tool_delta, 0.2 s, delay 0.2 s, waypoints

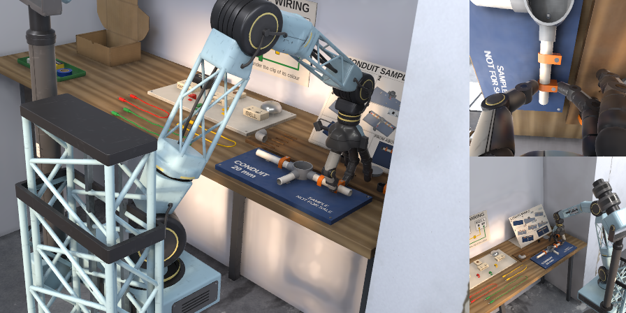R 336 852 1667, -1 100 -2, 69 2 73, 30, tips 0 -28 175, 30 95 177, 0 26 177, -30 95 176. Base. Camera 896, 2 43 90, 100 -5 0

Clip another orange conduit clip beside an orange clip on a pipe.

R500500499500500499503t500498500i500500499m500501500r500500500 B500500500
